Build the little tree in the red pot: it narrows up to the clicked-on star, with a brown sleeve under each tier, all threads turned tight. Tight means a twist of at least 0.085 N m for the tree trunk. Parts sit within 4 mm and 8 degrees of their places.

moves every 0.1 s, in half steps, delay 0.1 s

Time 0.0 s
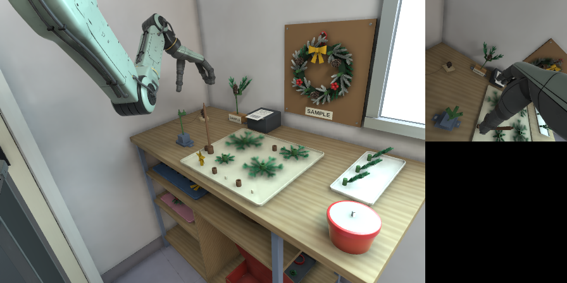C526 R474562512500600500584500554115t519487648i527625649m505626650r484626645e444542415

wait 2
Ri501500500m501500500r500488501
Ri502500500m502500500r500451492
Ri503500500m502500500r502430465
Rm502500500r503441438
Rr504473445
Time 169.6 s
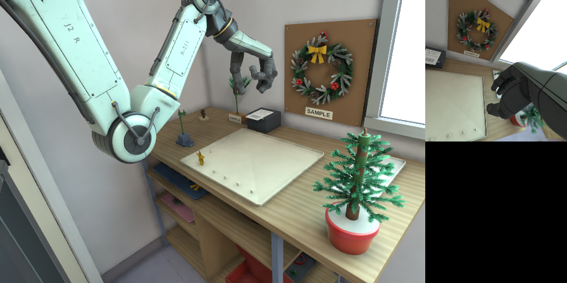C526 R522551433498600508597500523034t520528649i531581650m508581650r487548579e451548367

R420572571497470500500t500503500i499500500m500501500r500500501
R418578560498472499500i500501500m500501500r500500501
R416584553498476499500
R417588546498478499500
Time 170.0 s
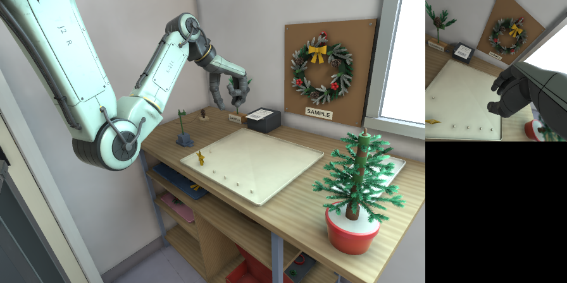C526 R504567448498600504590500544030t520532649i530581650m508581650r487548580e444549362

R417590543498478499500
R418592542498478499500
R420594539498480499500
R428592535500482500500
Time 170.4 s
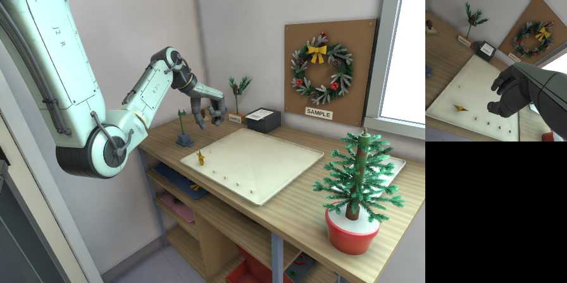C526 R486586457500600501581500559030t520531649i531581650m508581650r487549580e440550356

R439588528500484500500
R461570517500490500500
R481548508
R493526502
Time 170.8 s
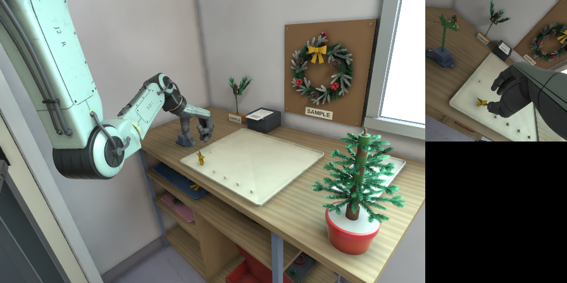C526 R475602462501600499575500566030t520531649i531581650m508581650r487549580e439550355

hold
R500502500
hold
hold
hold
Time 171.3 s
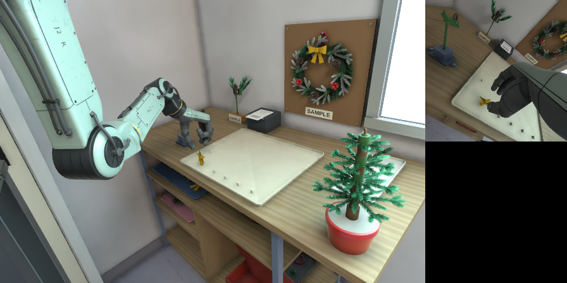C526 R475605462500600500575500566030t520531649i531581650m508581650r487549580e439550355

R500512500
R502524501
R500530503
R499530502
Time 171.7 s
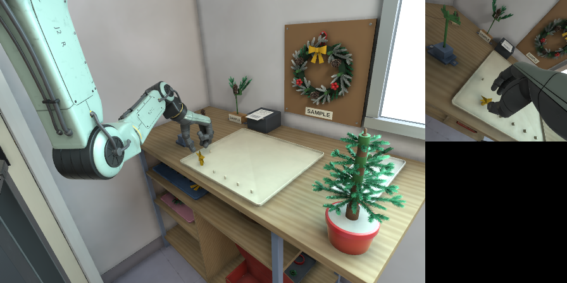C526 R475608463500600500575500566030t520531649i531581650m508581650r487549580e439550355

R500530500
R500530500t500502500i500499500m500499500
R500526500t500505500i500496500m500495500
R500522500t500505500
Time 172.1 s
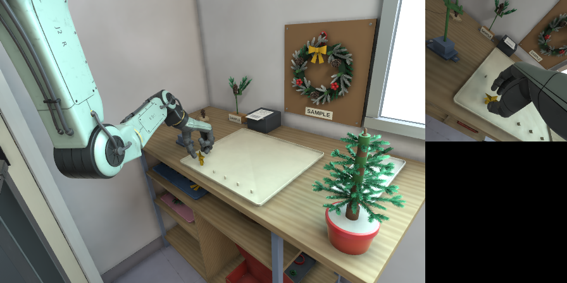C526 R475615463500600500575500566029t520532649i531581650m508580650r487549580e439550355

R500512500t500505500i500496500m500495500
Rt500505500i500496500m500495500
Rt499504500i500496500m500495500
Rt499505500i500495500m500495500
